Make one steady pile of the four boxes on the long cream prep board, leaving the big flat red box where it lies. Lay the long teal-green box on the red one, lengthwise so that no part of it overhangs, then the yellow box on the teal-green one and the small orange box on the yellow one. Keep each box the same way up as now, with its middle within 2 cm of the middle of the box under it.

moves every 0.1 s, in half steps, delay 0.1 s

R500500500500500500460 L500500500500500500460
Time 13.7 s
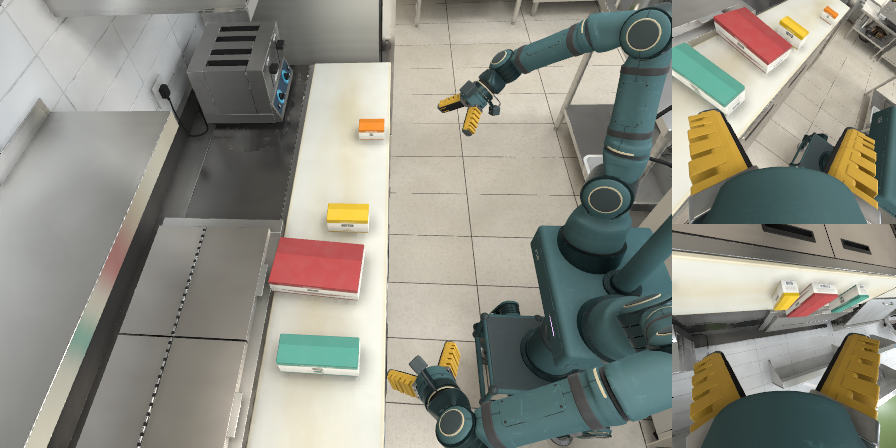C555 R566722484429559463539490409087e653644458 L526725318479557579591483537087e608655292

R489504483503496501460 L491504500499502503460
R468508456506490503460 L479510500495504507460
R447512431512486505500 L466514500492506511500
R436512418514484506460 L459516499490506512460
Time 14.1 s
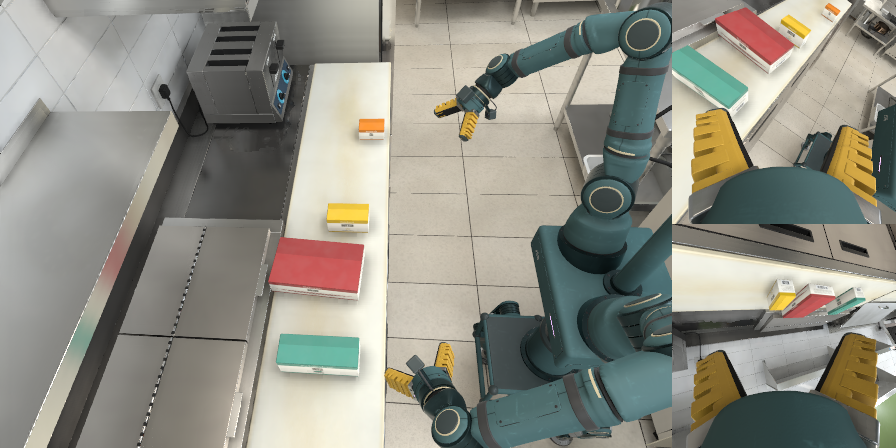C555 R562723479430559461544493410078e652644458 L523726318478558578593487536074e606656292

R436512414515482508460 L457518500490506515460
R435512412514482509460 L456518498490506515460
R436514414514482509468 L456518498490506515470
R434516410514482506500 L455518497490506515500
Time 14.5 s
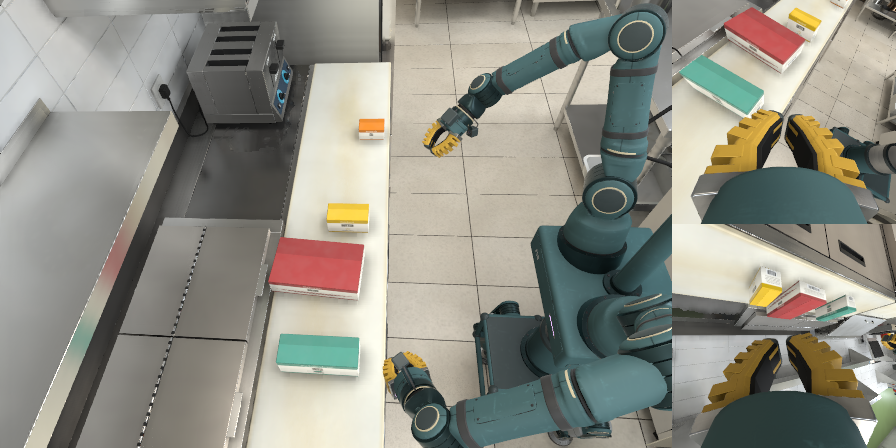C555 R548725461431560459555505416000e646645459 L514730318476561575595498531000e600660292

R435514412514482506500 L456518498490506515500
R436514414514482509500 L456518498490508515500
R433514413514482509500 L457518500488508516500
R434516415515484508500 L457520500490506515500
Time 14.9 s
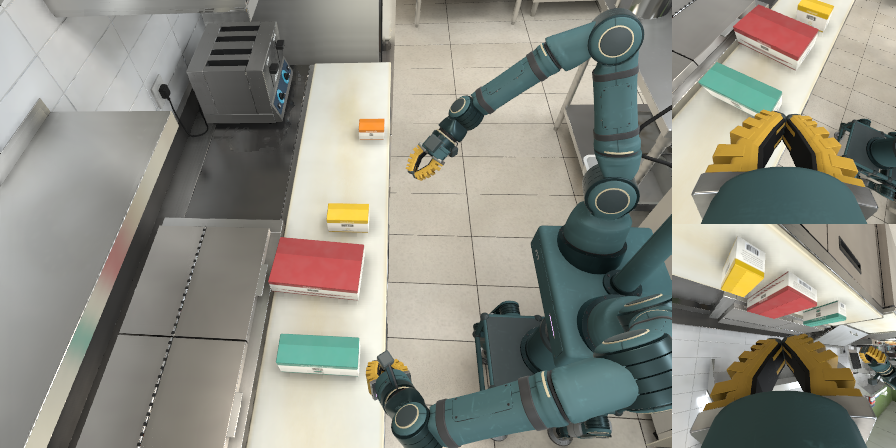C555 R535729442434561456565517426000e635647459 L505734317474564572596510526000e594664293

R435516412515482508500 L457518500491506516500
R437516416514482509500 L456520498490506515500
R434518415514482509500 L457520500490506515500
R433520413515482508500 L457522500490508515500
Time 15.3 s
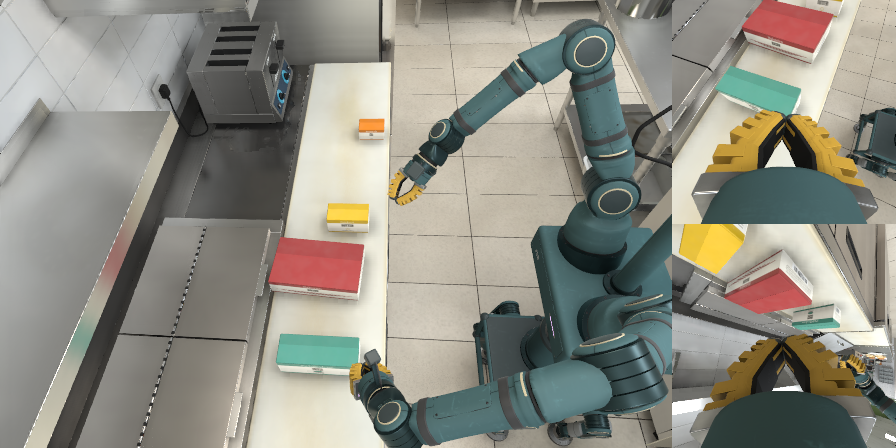C555 R522732424436562454572527437000e621651458 L496738317470567568595522520000e588669294

R433520413515482508500 L457522500490508515500
R434518415513482507500 L457522500490506515500
R435520417513482507500 L461522503490506515500
R435524417515482508500 L461524503491506516500
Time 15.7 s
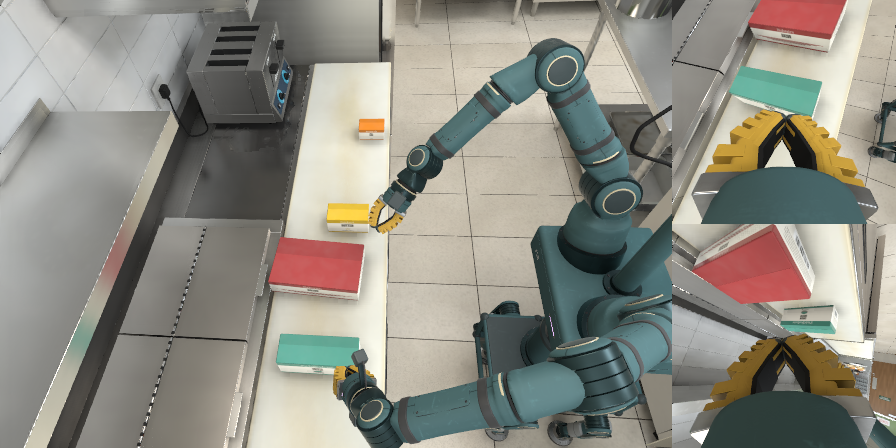C555 R508736406440564452578537450000e606656451 L487742317467568565593533513000e581675295

R435526417515484508500 L460526501491506516500
R435526417514484509500 L462526500490506515500
R436526418514482509500 L462528505490508515500
R437530420515482508500 L464530505490508515500
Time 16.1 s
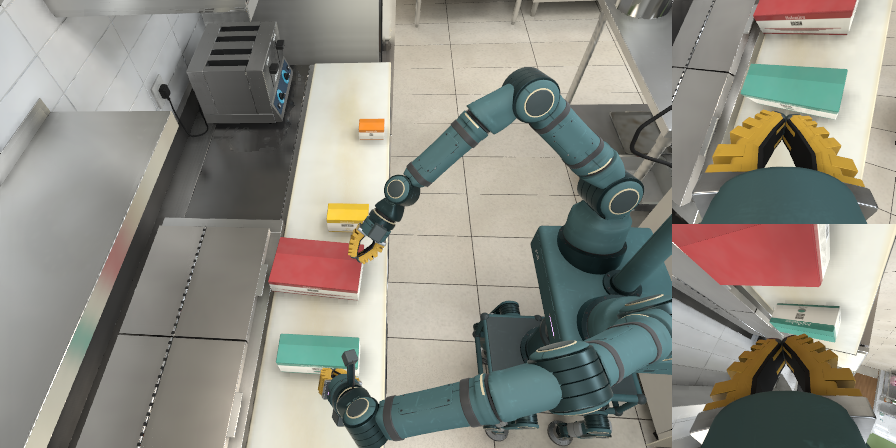C555 R495742388442566452582546465000e591663437 L479747318462569562590544506000e576682296

R436534418515482508500 L465532507490506515500
R437538420513484507500 L467532506490506515500
R437542425513484507500 L471534509490506515500
R438550426515482508500 L473536510491506514500
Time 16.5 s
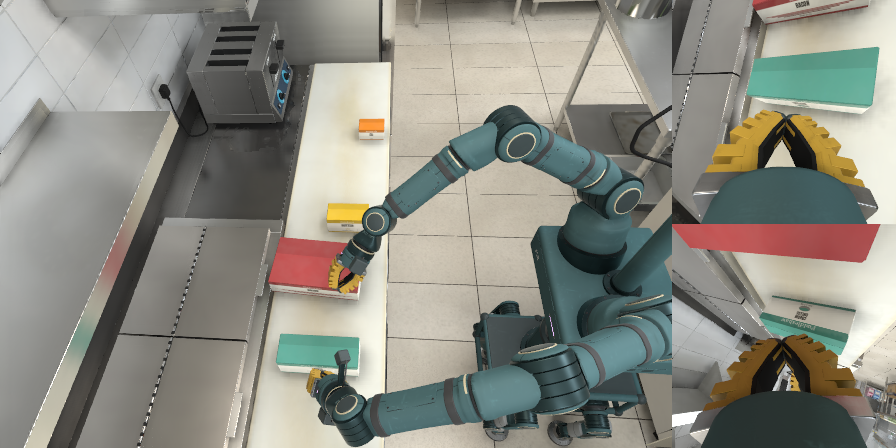C555 R481749371445568451583553481000e580674420 L472754319458569559585553497000e571689298

R448554440513486507500 L481534508493504508500
R461556453507490505500 L488530507
R476540476504494503500 L492520506
R489520492501498502500
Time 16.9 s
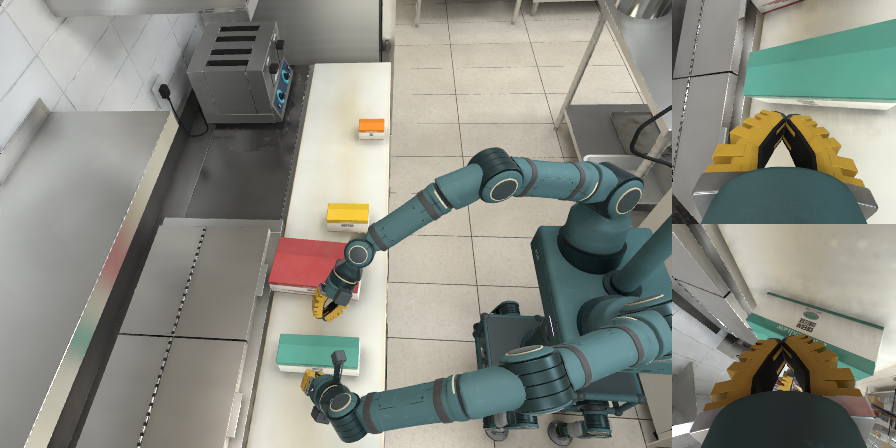C555 R472760359447570451582557493000e572690406 L468761321456570557582557493000e568694299

hold
hold
hold
hold
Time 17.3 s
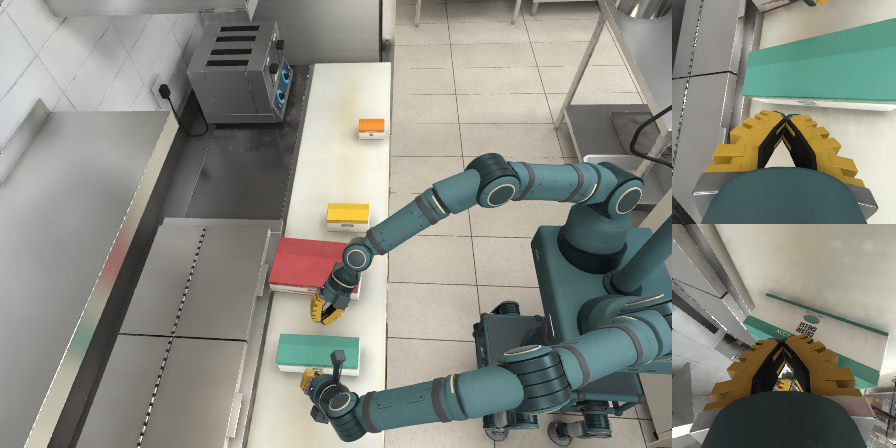C555 R471761359447569451582557493000e571693405 L468761321456570557582557493000e567695300

hold
R499500503
hold
R498500501
hold
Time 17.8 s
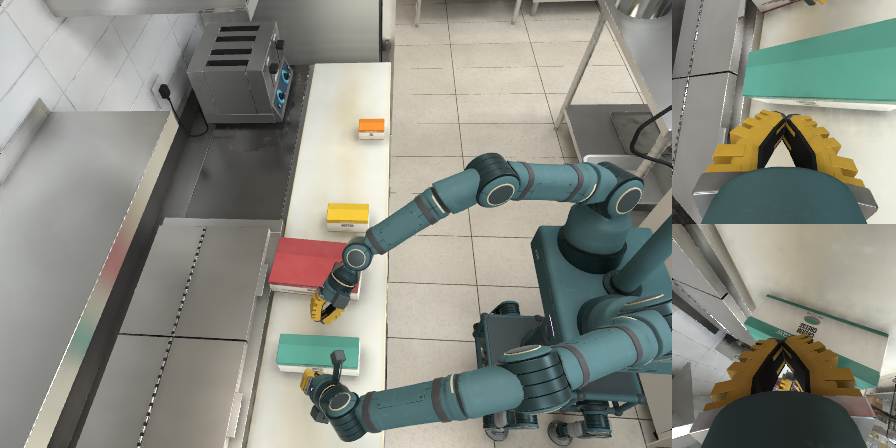C555 R471761359447569451582557493000e571693405 L468761321456570557582557493000e567695300

hold
R499524494 L501524506
R498546488 L500546513
R497554481 L501554520
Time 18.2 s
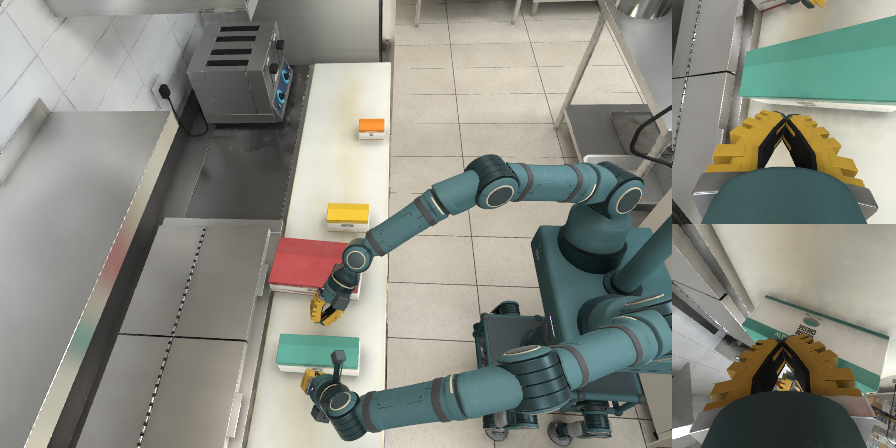C555 R471764358447569451582557493000e570694405 L468764322456570557582557493000e567696299

R498542479 L500542521
R500524479 L502522521
R499508480 L503506519
R498500483 L502500517
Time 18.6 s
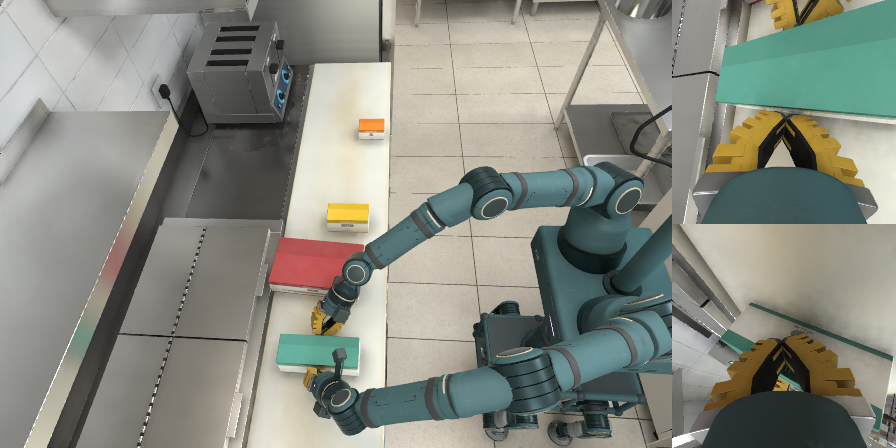C555 R470772354447569451582557493000e568701403 L468771326456570557582557493000e565700300

R500496487 L502498517
R500480491 L501482522
R499460503 L501460531
R499438523498500501500 L499438553
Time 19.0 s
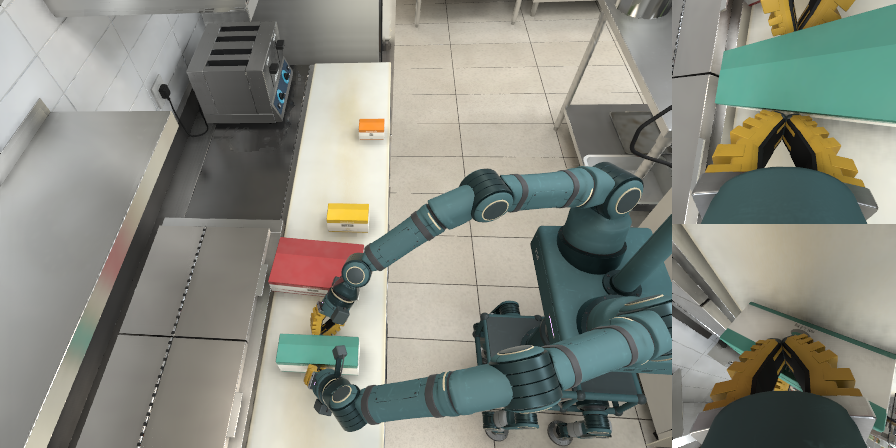C555 R470771354447570452582557493000e569701401 L468770327456570556582557493000e565699301

R502428546 L501432574
R501432565498500501500 L498436594503504501500
R499446575498502501500 L497448606503506501500
R498456582 L496456611503508501500
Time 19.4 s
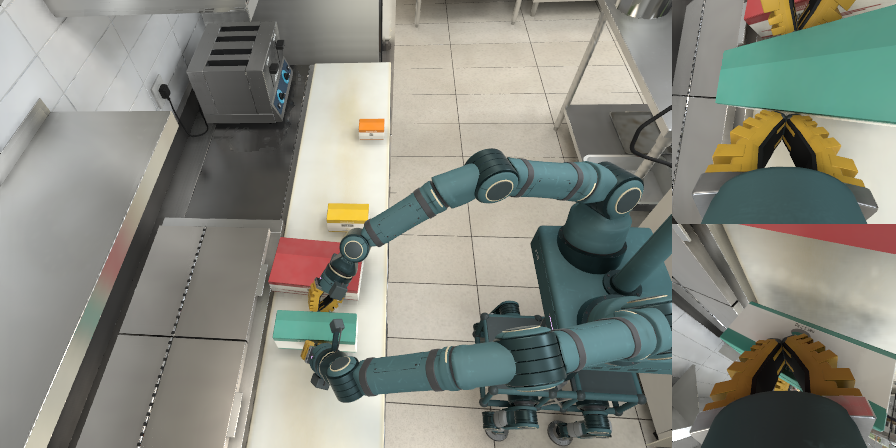C555 R469759367447570453582557493000e571692407 L467759340456570556582557493000e566691307

R500460586496502502500 L497460615
R500464590496502500500 L499464618501506502500
R500470590497502499500 L498470619501506502500
R499476591498502501500 L498476619503506501500
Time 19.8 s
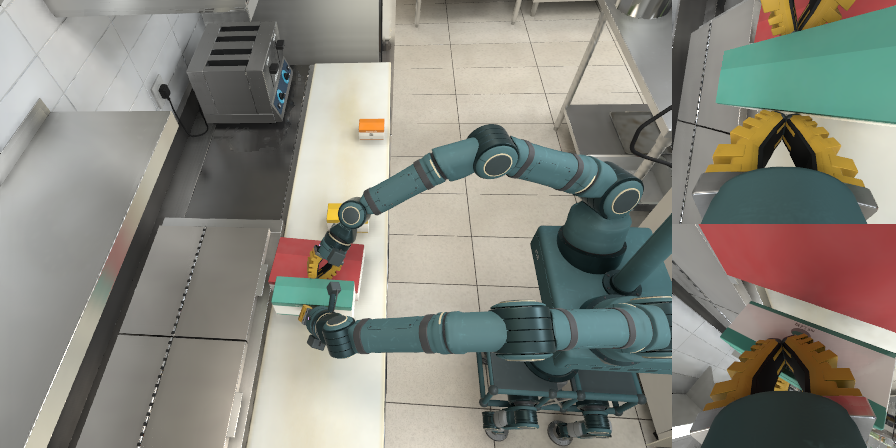C555 R469753387445570454581557490000e573686420 L466753360458570557581557490000e565688318

R499480587498502501500 L498482616503506501500
R499486587498502501500 L500484615503506501500
R500492581498502501500 L500490611503506501500
R500500564 L501500592
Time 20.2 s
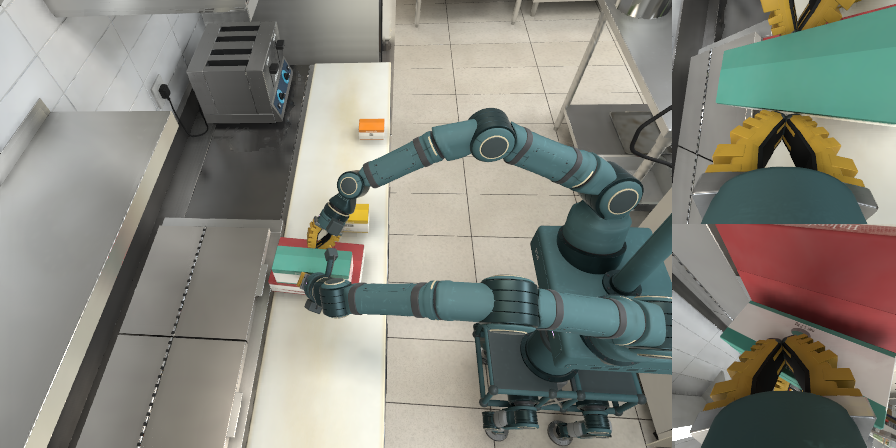C555 R468751408444570456581557489000e574684431 L465751381459570559581557488000e563690330

R499506541 L501506570
R499504514498500501500 L502502542
hold
L505490513
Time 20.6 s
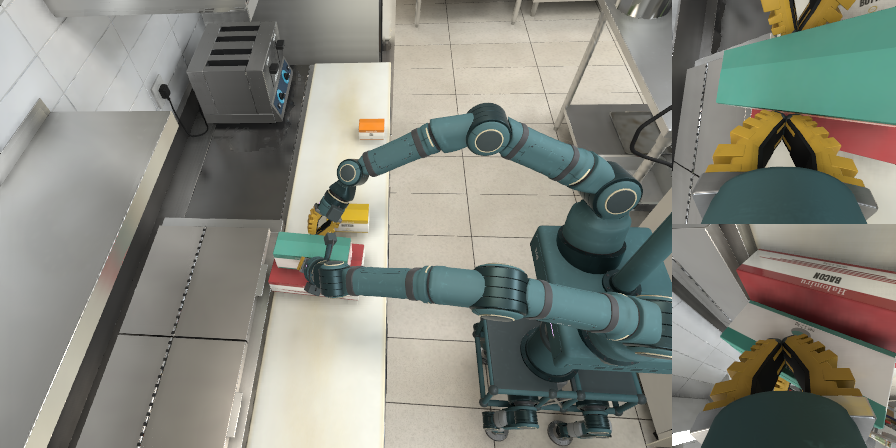C555 R468753418444570456581557488000e574686437 L464753391460570559581557488000e561694338

hold
R501494486 L505494513
R503502485 L507500512
R506508481 L510506510
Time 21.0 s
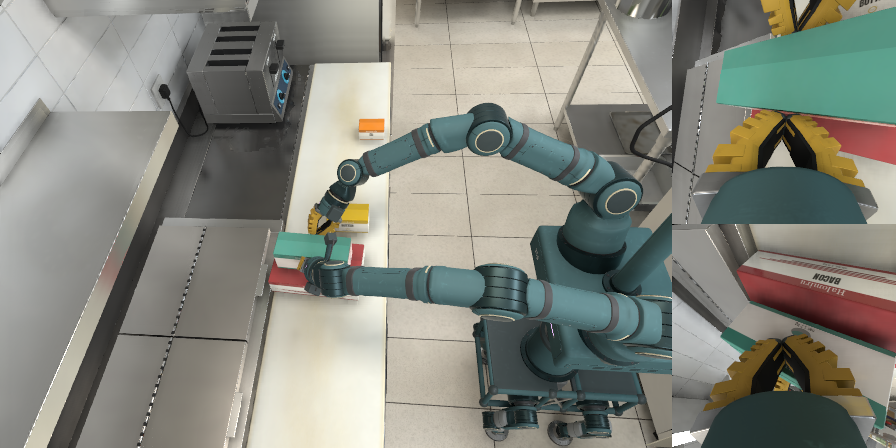C555 R468753418444570457581557488000e574686437 L464753391460570559581557488000e561694338

R506510481 L509508509
R505506484 L507506510
R505500497 L504500500
R507494512 L501492486
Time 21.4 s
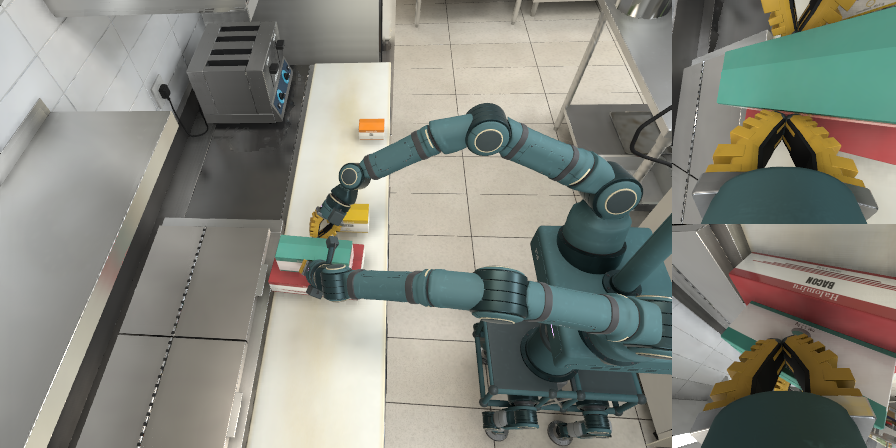C555 R469756417443570457581557487000e574687438 L465756390460570559581557488000e561694337

R512482527501496502500 L498476467
R516474539507492501540 L496458450500500500540
R516474535517486502540 L497444438500502500540
R516482526525478505540 L499438426500500500540
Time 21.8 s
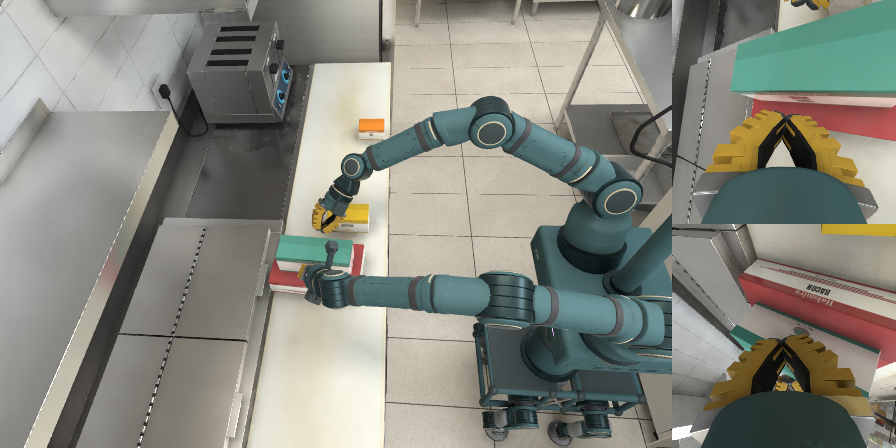C555 R471752423445571456581558493000e576684441 L465750383460569560581558488000e562692333

R515488519529476507540 L499438417500500500540
R515492519531474506540 L501440416500500500540
R516494521530476505540 L503442417499500498539
R517494523530476505540 L503444417
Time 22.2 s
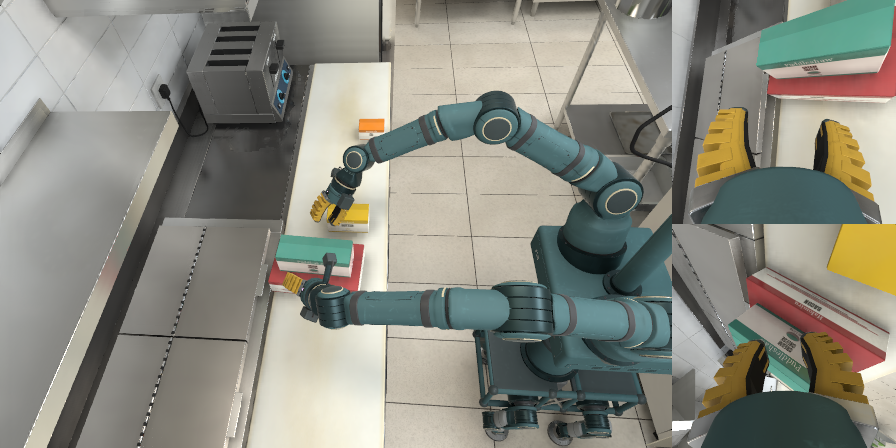C555 R475750427448577462577561519049e578681441 L465737366460569560581558488076e566685325

R516496521528476506535 L502446415500500500500
R516498521531474506500 L502446415
R517498520531476506500 L503452428
R518500522530476505500 L502458440
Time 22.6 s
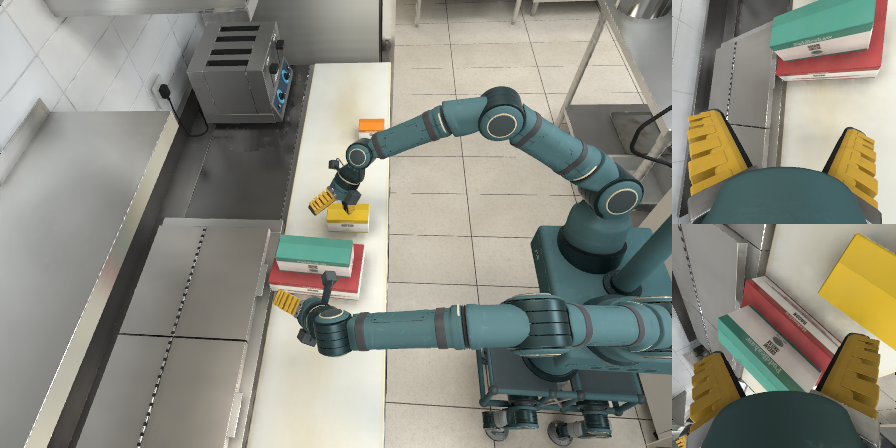C555 R478749432451582470568557545087e580677440 L466726349460569560581558488087e569681317

R517500520528476506500 L503478467
R517502520528476506500 L501494488
R517502520531474506500 L498500501
R518506522530476505500
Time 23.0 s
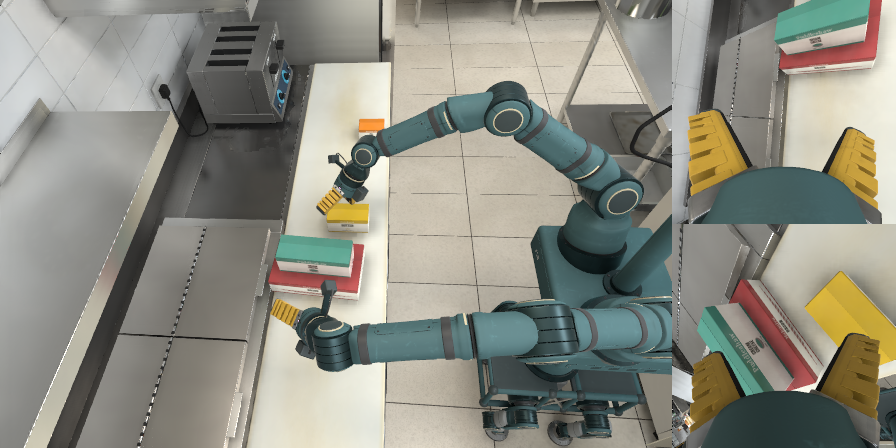C555 R482749436452585479556549567087e582674440 L466722342460569560581557487087e570681314

R517506520528476506500 L500500500
R517506520528476506500
R517508518528476506500
R517510518531476506500
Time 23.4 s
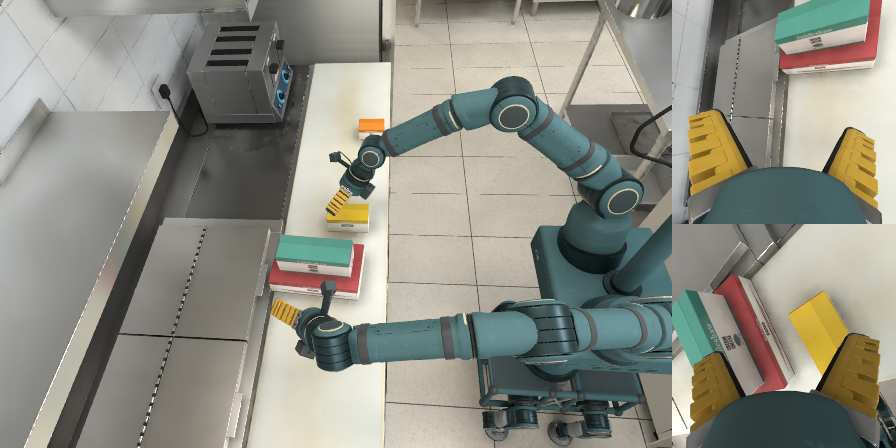C555 R485750440451586488541535584087e585671440 L466722343460569560581557487087e570681314

R515512519531476506500
R514514518531474506500
R511518517530474505500
R509522513528476506500
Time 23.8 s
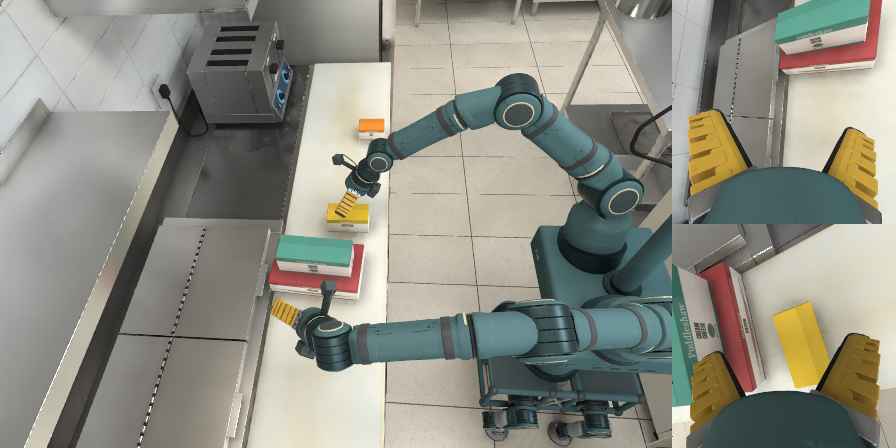C555 R489753444448585498523517596087e586669439 L466722342460569560581557487087e570681314

R504528512525480505500
R502530508521484505500
R500522504513490502500
hold
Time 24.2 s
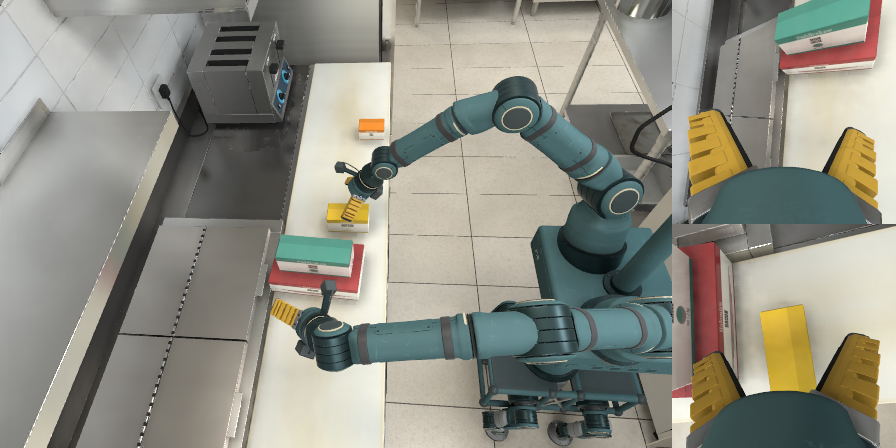C555 R489759446445583504509501600087e585669437 L466722342460569560581557487087e570681314

hold
hold
hold
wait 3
R488524499
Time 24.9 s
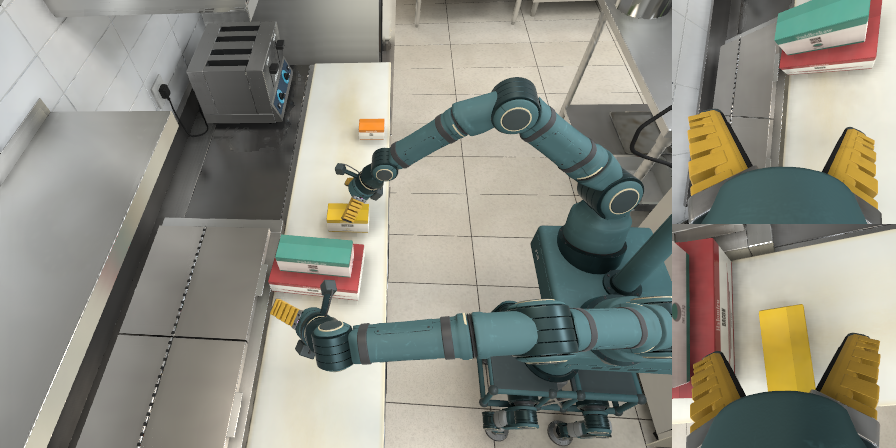C555 R489759446445583505508500600087e585670437 L466722343460569560581557487087e570681314

R478548501
R480560501
R488552504500500500460
R498534501500500500460
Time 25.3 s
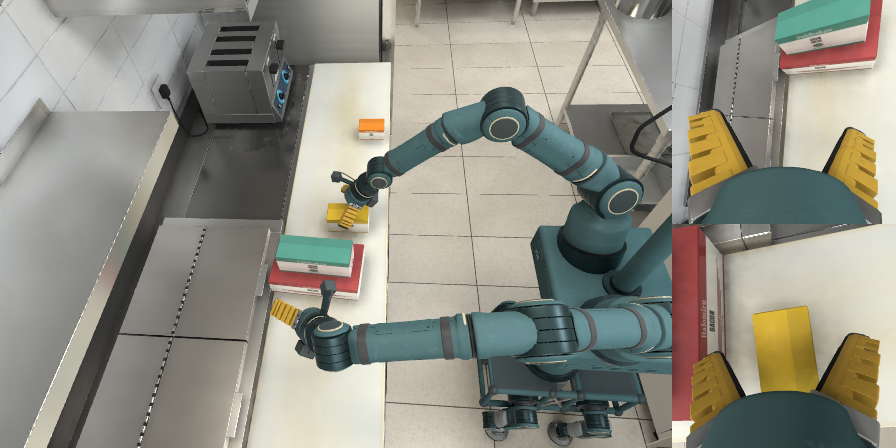C555 R486768446445584505508500600087e580675437 L466722343460569560581557487087e570681314

R500518500500500500460
hold
hold
R500500500500500500460
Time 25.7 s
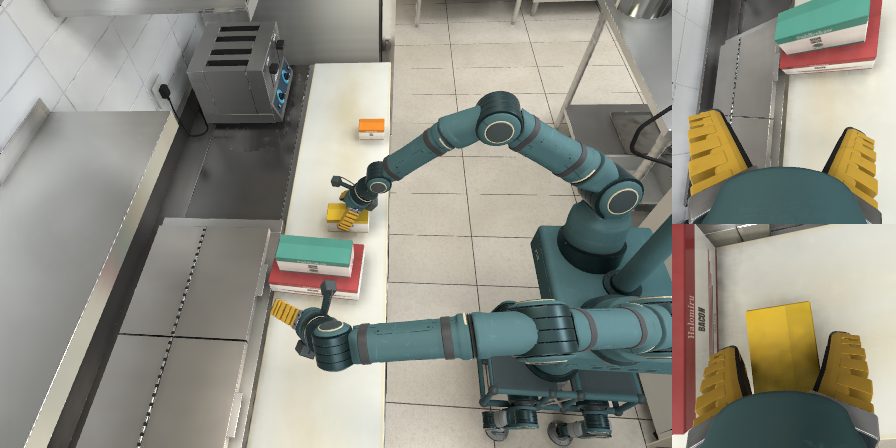C555 R486772446445583505508500600065e578678437 L466722342460569560581557487087e570681314

R500498500500500500490
R500498500500500500490
R500500500500500500490
hold
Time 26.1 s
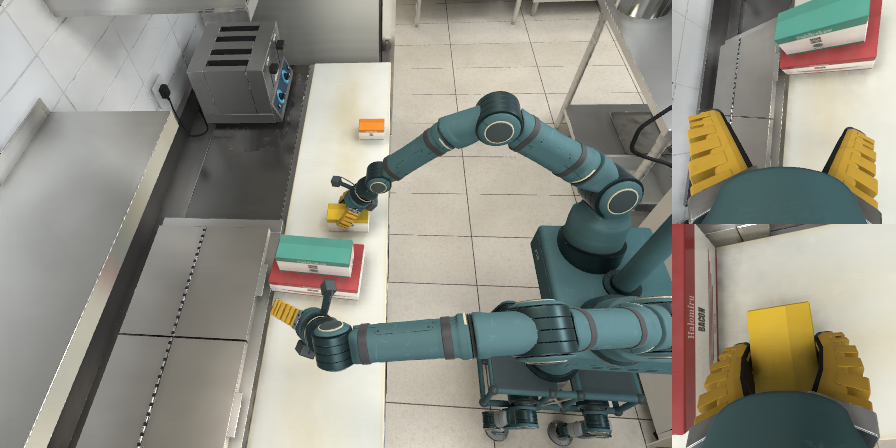C555 R486772446445583505508500600060e578678437 L466722342460569560581557487087e570681314

R500496500
R499476498
R497452495
R493424483
R489406474501502502500
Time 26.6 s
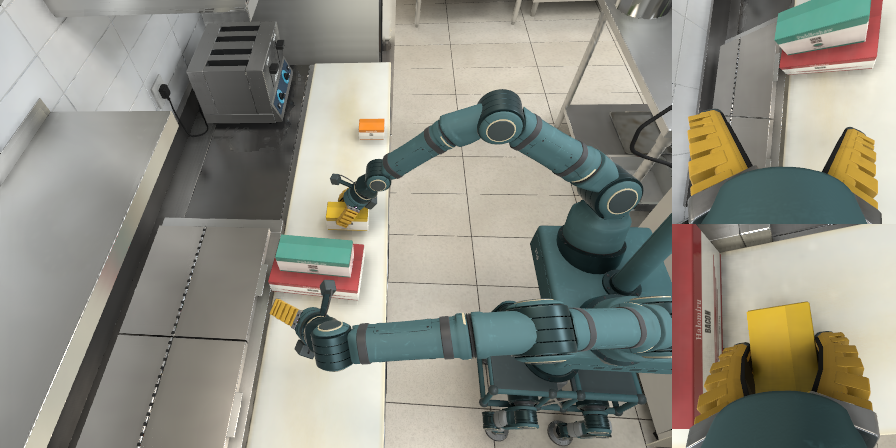C555 R485768446445584504508500600060e580676437 L466722343460569560581557487087e570681314

R480404463
R475406452500504500500
R470416443e504488448
R467420438500504500500
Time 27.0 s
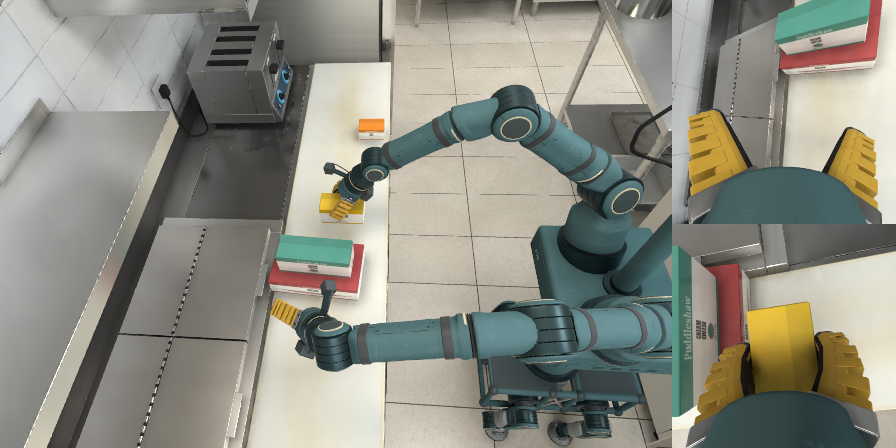C555 R482749439445583506510500600060e584670430 L466722343460569560581557487087e570681314

R466430432
R462434429500504500500
R459444422
R456452417
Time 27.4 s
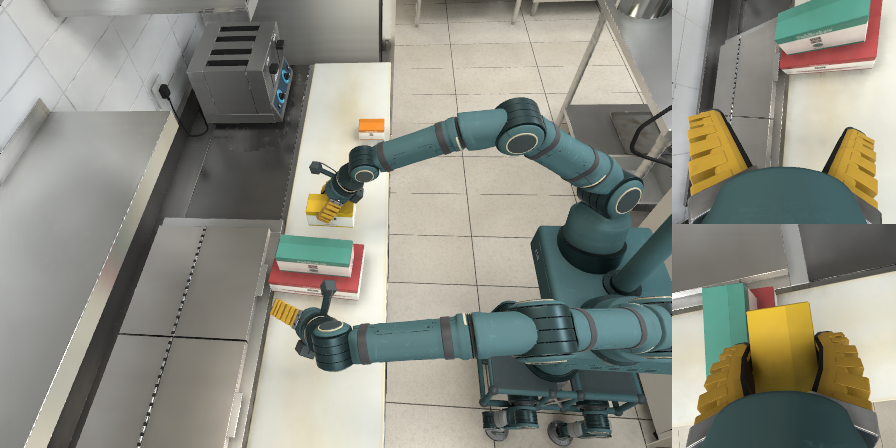C555 R475734425445584507512500599060e583671420 L466722343460569560581557487087e570681314

R455474415501502502500
R459494422501504502500
R469520442
R482536466
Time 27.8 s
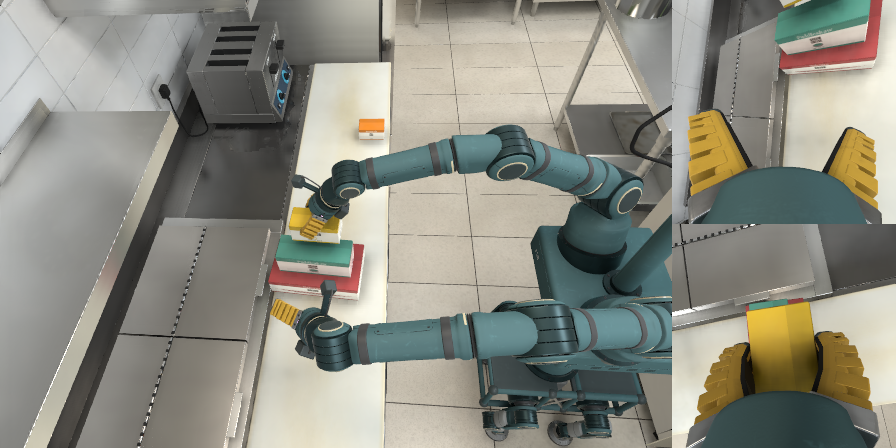C555 R466729409445583508514499599060e576681410 L466722342460569560581557487087e570681314

R494530489
hold
hold
hold
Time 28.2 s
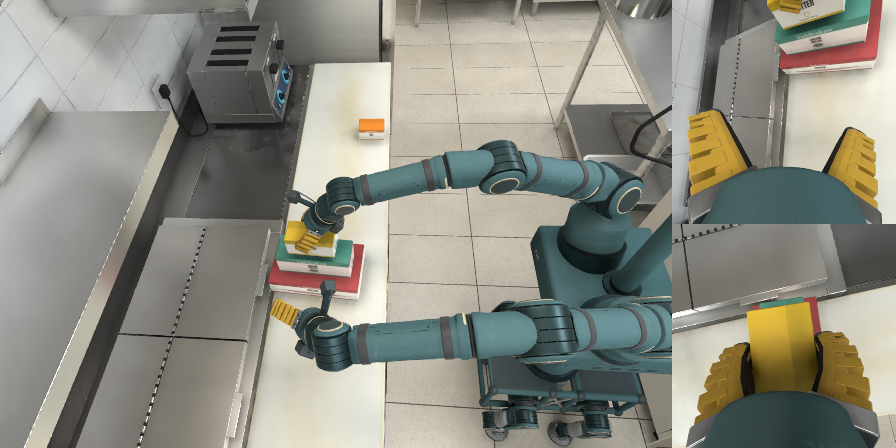C555 R463734404445583508515500599060e574686407 L466722343460569560581557487087e570681314

hold
hold
hold
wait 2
R501506502
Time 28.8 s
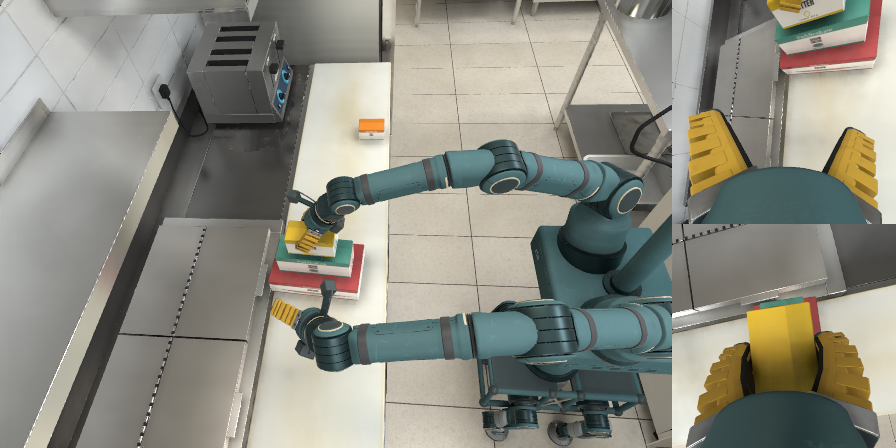C555 R463734404445583508515500599060e574685407 L466722342460569560581557488087e570681314

R503516501
R503520501
R502516499500500500519
R500508500
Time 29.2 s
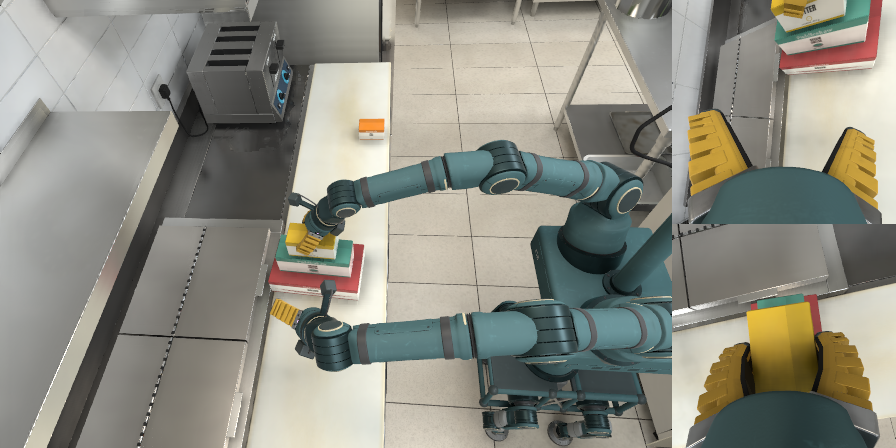C555 R463738404445583508515500599060e574686407 L466722343460569560581557487087e570681314

hold
hold
R502496504499500498504
R507474517
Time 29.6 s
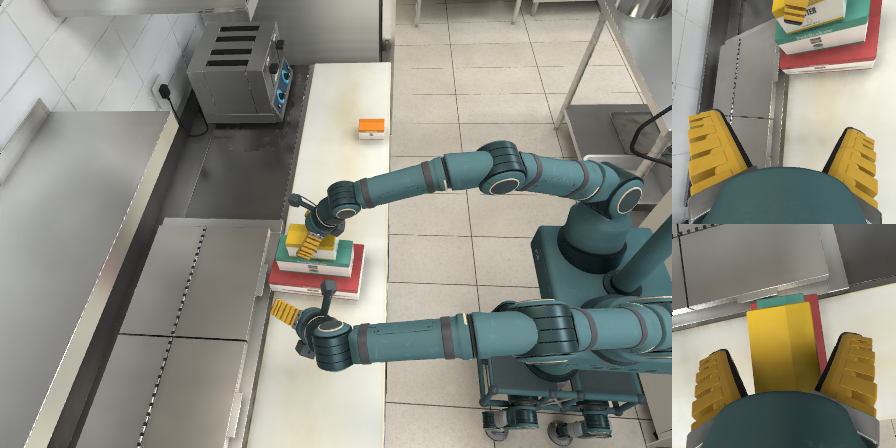C555 R463738404445583508515500599086e574686407 L466722342460569560581557487087e570681314

R513448536500500500500
R526448566501500502500
R534464590
R538482606
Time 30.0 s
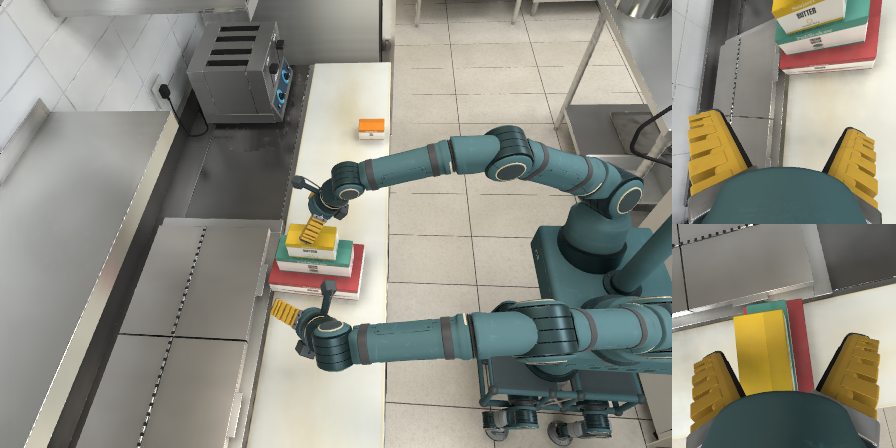C555 R467729414445583508515500599087e577680412 L466722342460569560581557487087e570681314

R538494606500498500500
R539502608501498502500
R540506605
R539510608501498502500
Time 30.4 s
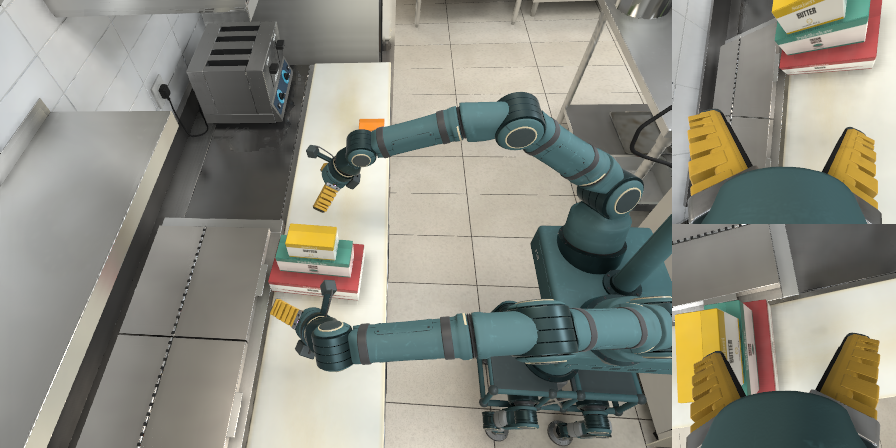C555 R475728436444582508514500599087e584669424 L466722342460569560581557487087e570681314

R538514606
R538518606498498501500
R538520606
R538520606
